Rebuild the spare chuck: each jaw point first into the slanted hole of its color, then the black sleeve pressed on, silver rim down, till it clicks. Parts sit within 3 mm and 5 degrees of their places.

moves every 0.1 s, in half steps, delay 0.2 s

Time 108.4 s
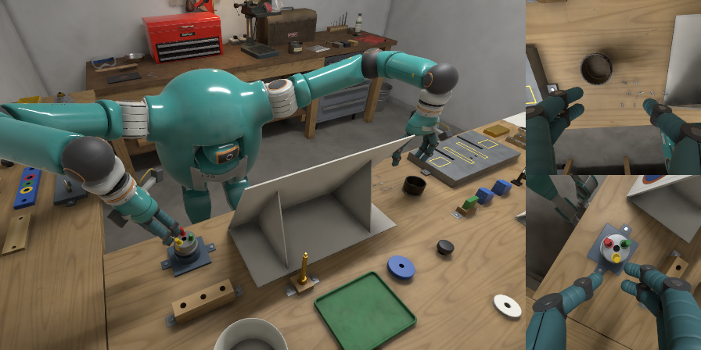C538 R441615354521596518587490452040t500470646i512528647m488526646e362564378 L609621422499600501406499466074t500546645i512455646m488455646e590575491

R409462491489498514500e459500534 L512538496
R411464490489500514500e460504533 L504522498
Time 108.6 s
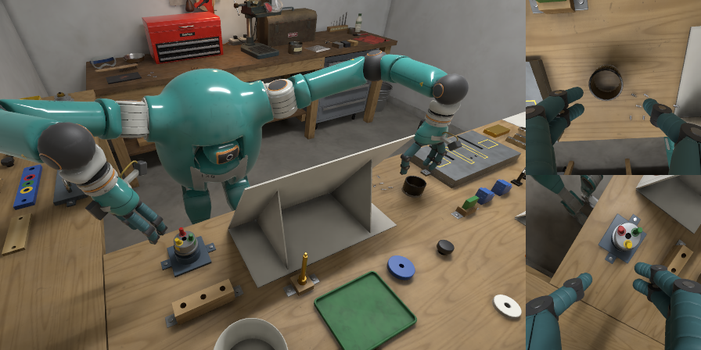C538 R432611353516598513588492452057t500462646i512537647m488536647e357563382 L613627419500600500406500466074t500546645i512455646m488455646e591575490

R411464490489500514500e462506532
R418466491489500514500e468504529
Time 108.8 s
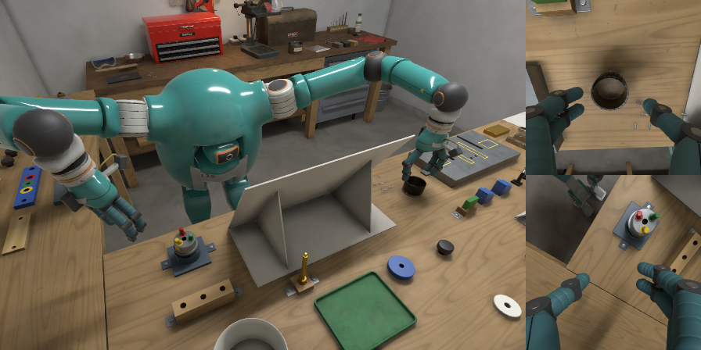C538 R422607352511599509588494453059t500461646i512538647m488537647e352564386 L614630419500600500406500466074t500546645i512455646m488455646e591576490

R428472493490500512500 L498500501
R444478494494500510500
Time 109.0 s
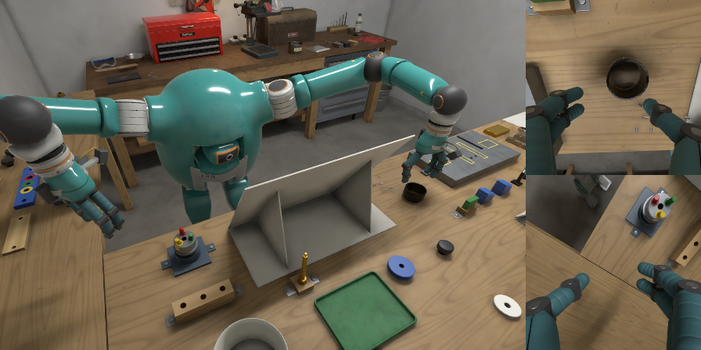C538 R412603351507600505588497453060t500461646i512538647m488537647e349564389 L614630419500600500406500466074t500546645i512455646m488455646e591576490

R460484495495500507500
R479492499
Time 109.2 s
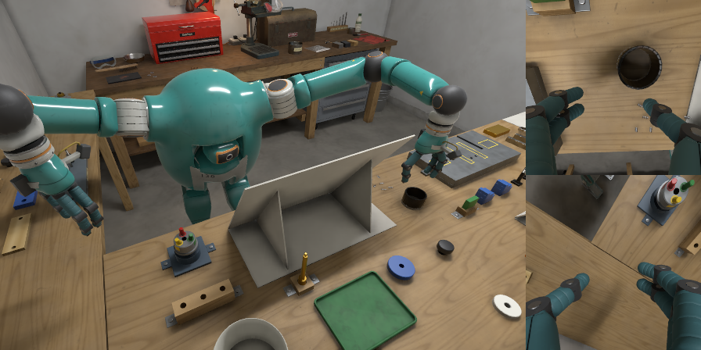C538 R405601350503600502588498453060t500461646i512538647m488537647e346565391 L613630419500600500406500466074t500546645i512455646m488455646e591576490

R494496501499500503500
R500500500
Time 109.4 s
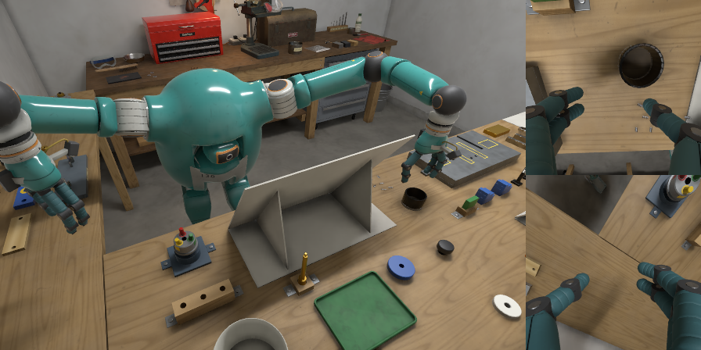C538 R401599349501600500588499453060t500461646i512538647m488537647e345566392 L613630419500600500406500466074t500546645i512455646m488455646e591576490

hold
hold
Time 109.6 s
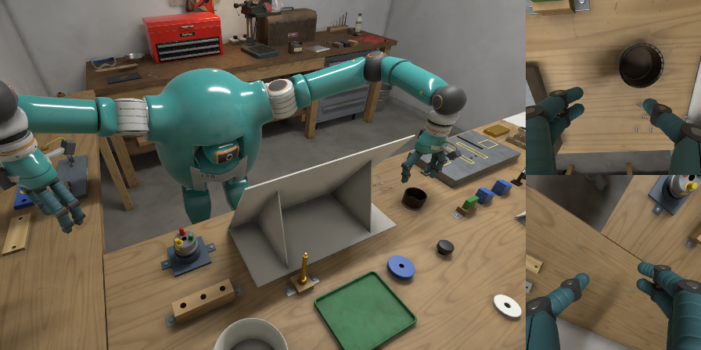C538 R401599349500600500589500454060t500461646i512538647m488537647e345565392 L613630419500600500406500466074t500546645i512455646m488455646e591576490

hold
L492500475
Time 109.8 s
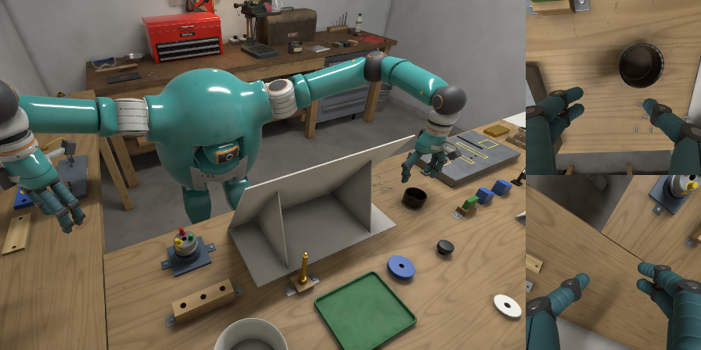C538 R401599349500600500589500453060t500461646i512538647m488537647e345565392 L613630419500600500406500466074t500546645i512455646m488455646e591576490

L484502450
L478514437
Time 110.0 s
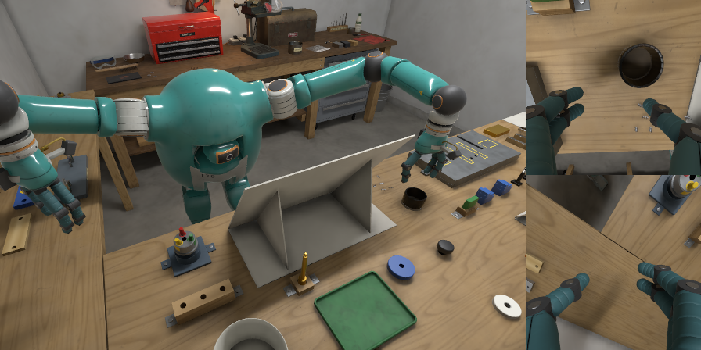C538 R401599350500600500589500453060t500461646i512538647m488537647e345565392 L613630417500600500406500466074t500546645i512455646m488455646e591576489

L478526442
L487538464
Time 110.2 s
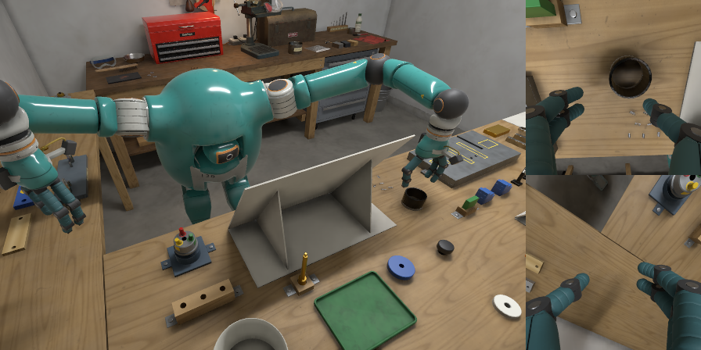C538 R401599349500600500589500453060t500461646i512538647m488537647e345565392 L610632411500600500406500466074t500546645i512455646m488455646e592577483

L496542488
L500528500
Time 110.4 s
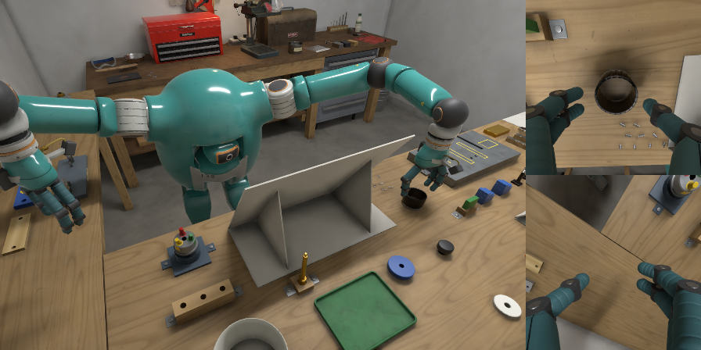C538 R401599349500600500589500453060t500461646i512538647m488537647e345565392 L609635406500600500406500466074t500546645i512455646m488455646e592578479

hold
hold
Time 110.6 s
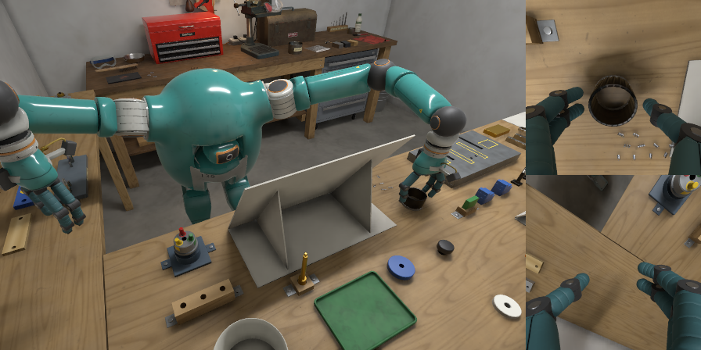C538 R401599349500600500589500453060t500461646i512538647m488537647e345565392 L609639406500600500406500466074t500546645i512455646m488455646e592578479

hold
hold
Lt500496500i500504500m500504500
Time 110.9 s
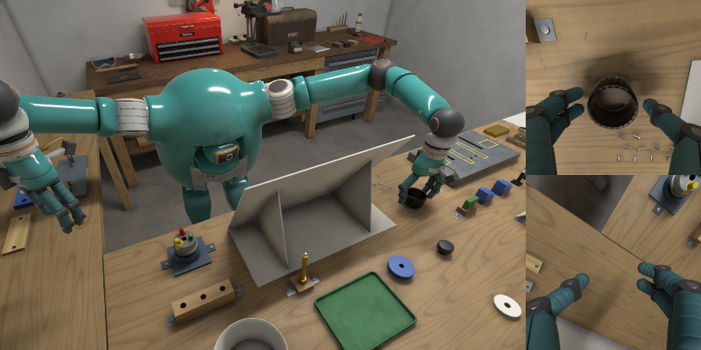C538 R401599349500600500589500453060t500461646i512538647m488537647e345565392 L609639406500600500406500466074t500546645i512455646m488455646e592578479

Lt500495500i500505500m500505500
Lt500495500i500505500m500505500
Lt500495500i500505500m500505500
Lt500495500i500505500m500505500
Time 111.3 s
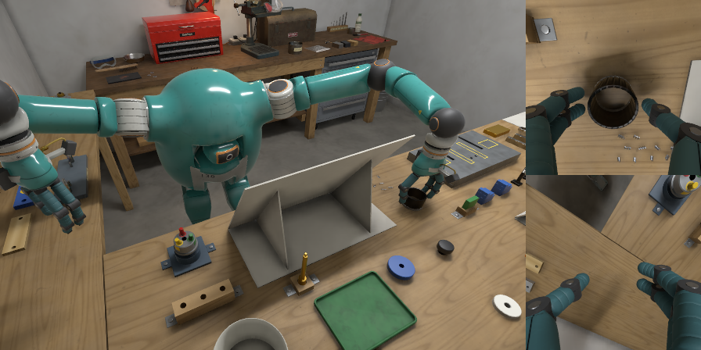C538 R401599349500600500589500453060t500461646i512538647m488537647e345565392 L609639406500600500406500466067t500543645i512458646m488458646e592578479

Lt500495500i500505500m500505500
Lt500495500i500505500m500505500
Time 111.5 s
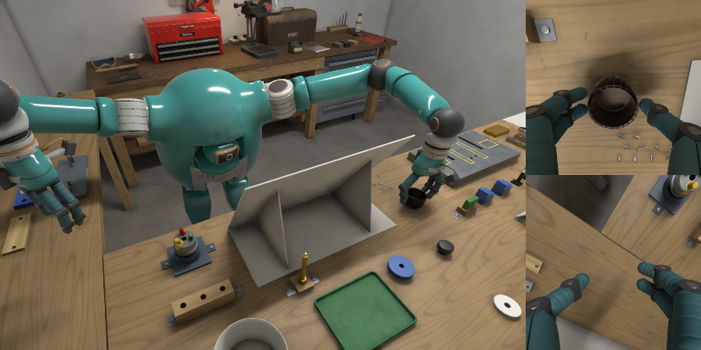C538 R401599349500600500589500453060t500461646i512538647m488537647e345565392 L609639406500600500406500466062t500540645i512461646m488461646e592578479

Lt500495500i500505500m500505500
Lt500501500i500505500m500505500
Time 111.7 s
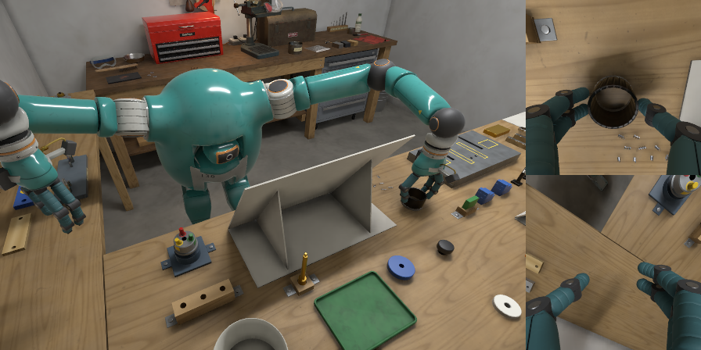C538 R401599349500600500589500453060t500461646i512538647m488537647e345565392 L609639406500600500406500466056t500537645i512464647m488464647e592578479

Lt500499500i500501500m500501500
Lt500484497i500511498m500511498
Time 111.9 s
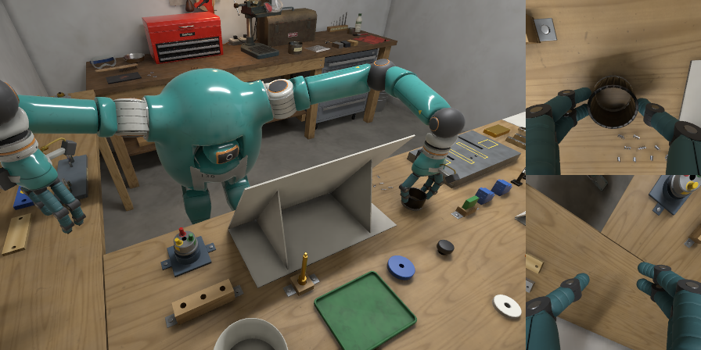C538 R401599349500600500589500453060t500461646i512538647m488537647e345565392 L609639406500600500406500466054t500537646i512466647m488466647e592578479

Lt500468490i500521495m500521495
L498496501t500459483i500530490m500530490
L496478511m500531490
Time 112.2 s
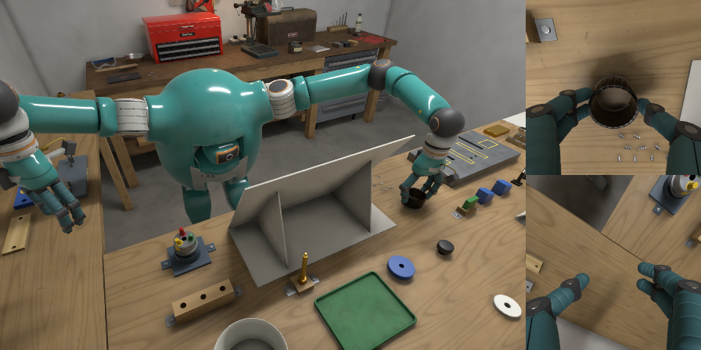C538 R401599349500600500589500453060t500461646i512538647m488537647e345565392 L609639406500600500406500466051t500535646i512467646m488466647e592578479

L493454526i500532489m500533489
L480438545
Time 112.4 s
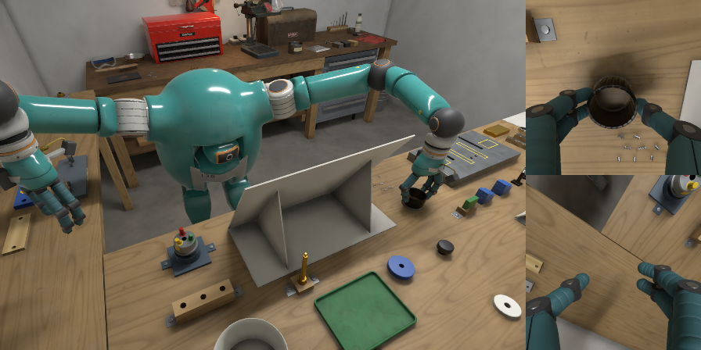C538 R401599349500600500589500453060t500461646i512538647m488537647e345565392 L608638406500600500406500466049t500533645i512467646m488466646e592578480

L467432563
L449436569
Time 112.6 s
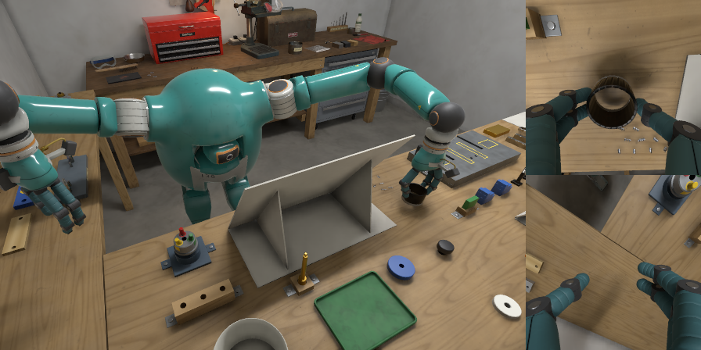C538 R401599349500600500589500453060t500461646i512538647m488537647e345565392 L608633410500600500406500466049t500533645i512467646m488466646e592576485

L435444568501500502500
L418452556
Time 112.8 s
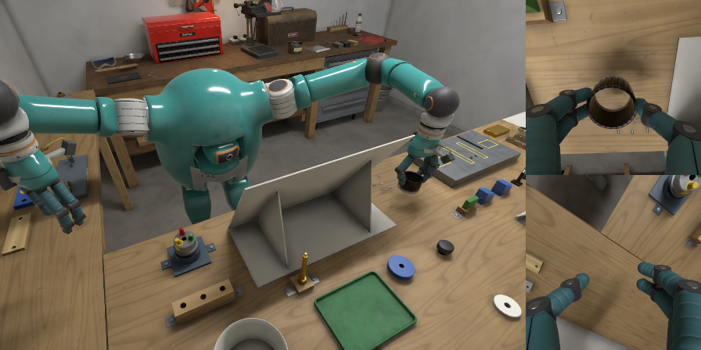C538 R401599349500600500589500453060t500461646i512538647m488537647e345565392 L603626417501600500406500466049t500533645i512467646m488466646e590575493

L406460544e490502538
L399466530e496506520
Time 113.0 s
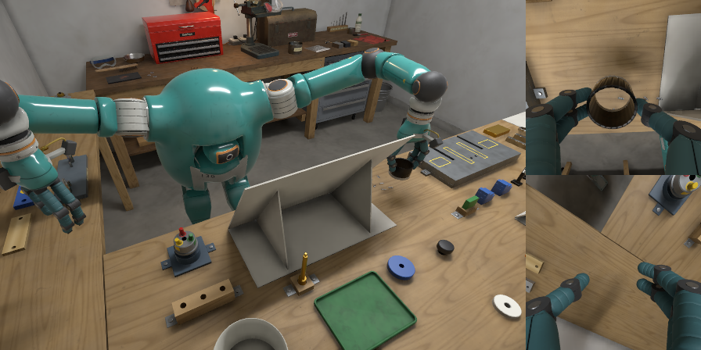C538 R401599349500600500589500453060t500461646i512538647m488537647e345565392 L596620424501600500406500466049t500533645i512467646m488466646e588573499

L393472517
L389476506
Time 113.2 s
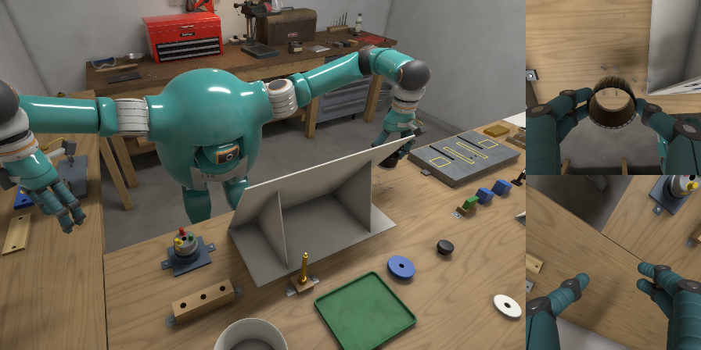C538 R401599349500600500589500453060t500461646i512538647m488537647e345566392 L585616429501600500406501466049t500533645i512467646m488466646e588574502

L386480496
L386482487
